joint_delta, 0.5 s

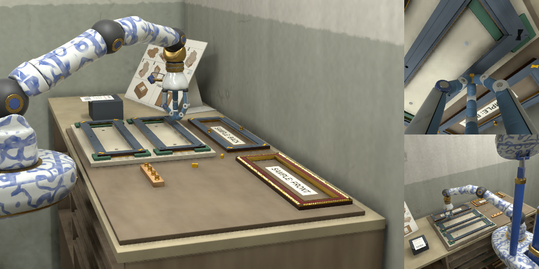R joints -20 60 30 47 -26 78 27, 593 331 69, 0 0 -100, 97 26 0, 3, tips 0 -8 147, 10 6 147, -8 4 146. Torso joints 518. Base. Camera 31 -1747 554, 29 92 -25, 95 -30 0

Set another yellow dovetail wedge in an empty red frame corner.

R500500500501500500500497t500506497i494494496m503497498 B500579502
